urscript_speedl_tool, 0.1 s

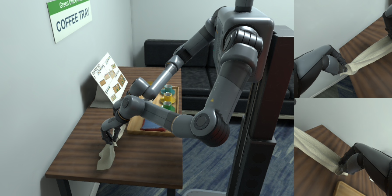R -151 716 1052, 0 100 -2, -99 0 12, 0, tips 16 37 124, 24 52 125, 6 53 125, -13 48 121. L -168 678 845, 1 100 2, 99 0 -12, 0, tips 16 -39 125, 24 -55 125, 6 -53 125, -13 -47 121. Base. Camera 868, -1 49 87, 100 2 0

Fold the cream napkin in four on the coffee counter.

speedl(in_tool([0.003, -0.066, 0.045, 0.00, 0.00, 0.00]), a=5) # right
rq_move(255) # right
set_thumb([0.000, 0.000, 0.000]) # right
set_index([0.000, 0.000, 0.000]) # right
set_middle([0.000, 0.000, 0.000]) # right
set_ring([0.000, 0.000, 0.000]) # right
speedl(in_tool([0.004, 0.080, 0.069, 0.00, 0.00, 0.00]), a=5) # left
rq_move(255) # left
set_thumb([0.000, 0.000, 0.000]) # left
set_index([0.000, 0.000, 0.000]) # left
set_middle([0.000, 0.000, 0.000]) # left
set_ring([0.000, 0.000, 0.000]) # left
set_base([0.000, 0.000, 0.00])
